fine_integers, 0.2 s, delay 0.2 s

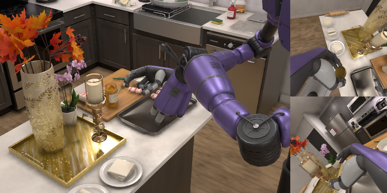R 756 -465 208, 77 60 -21, 62 -78 6, 104, tips 26 17 218, 42 147 219, 11 147 219, -17 70 116, -37 69 104. L 667 -148 279, -6 -69 -72, -58 -56 59, 59, tips 26 -39 217, 42 -124 219, 10 -124 219, -18 -75 98, -39 -73 89. Camera 925 1186 1149, -11 -85 -52, -99 14 -1
75615,-46503,20831,-20482,-7743,-16992,10383,2638,1694,21758,4191,14694,21929,1114,14700,21909,-1720,7001,11554,-3716,6853,10425,66694,-14848,27879,22649,-7542,2307,5886,2641,-3885,21739,4163,-12381,21923,1041,-12399,21890,-1761,-7454,9826,-3861,-7293,8908

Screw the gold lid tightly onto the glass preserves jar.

77780,-53173,17896,-23119,-4738,-17271,10383,2643,1699,21759,4189,14704,21930,1111,14708,21913,-1725,6993,11533,-3670,6855,10448,66617,-16474,27255,25058,-9623,1532,4416,2782,-6191,21286,4027,-11264,21704,1016,-11287,21571,-1802,-7505,9803,-3783,-7286,8894
